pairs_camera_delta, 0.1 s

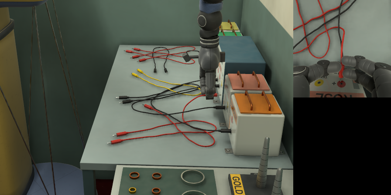R 208 -6 1425, 5 90 43, 5 -43 90, 0, tips 0 -13 158, 15 8 159, -15 12 159. Base. Camera 682, 0 -90 -43

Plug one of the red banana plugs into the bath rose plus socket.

position x=+1 y=+0 z=+0 rotation rx=+0.0 ry=+0.2 rz=-0.3 grip=-1 thumb thumb_x=+0 thumb_y=+18 thumb_z=-12 index index_x=+0 index_y=-16 index_z=-9 middle middle_x=+0 middle_y=-16 middle_z=-9 | base forward=+0 left=+0 turn_left=+0.0
